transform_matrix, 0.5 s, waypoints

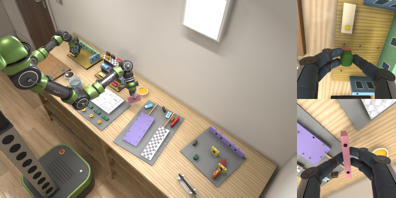R 605 -350 993, 12 -1 -99, 50 86 5, 6, tips 0 -12 144, 12 11 146, -12 11 146. L 675 361 932, 8 4 -100, 100 3 8, 16, tips 0 17 145, 12 -15 146, -12 -17 146. Base. Camera -137 -1127 2233, 49 42 -76, 66 -75 1
right matrix: -0.857 0.501 0.117 0.605 0.503 0.864 -0.015 -0.350 -0.109 0.046 -0.993 0.993; gripper: 0.006; thumb: 0.000 -0.012 0.144; index: 0.012 0.011 0.146; middle: -0.012 0.011 0.146
left matrix: -0.034 0.996 0.077 0.675 0.999 0.030 0.044 0.361 0.041 0.079 -0.996 0.932; gripper: 0.016; thumb: 0.000 0.017 0.145; index: 0.012 -0.015 0.146; middle: -0.012 -0.017 0.146
base: 0.000 0.000 0.000

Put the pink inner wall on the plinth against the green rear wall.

right matrix: -0.858 0.501 0.112 0.605 0.503 0.864 -0.017 -0.351 -0.105 0.041 -0.994 0.993; gripper: 0.000; thumb: 0.000 0.010 0.134; index: 0.012 -0.009 0.135; middle: -0.012 -0.009 0.135
left matrix: -0.042 0.996 0.082 0.675 0.998 0.038 0.049 0.362 0.046 0.084 -0.995 0.902; gripper: 0.001; thumb: 0.000 -0.004 0.136; index: 0.012 0.004 0.137; middle: -0.012 0.000 0.139
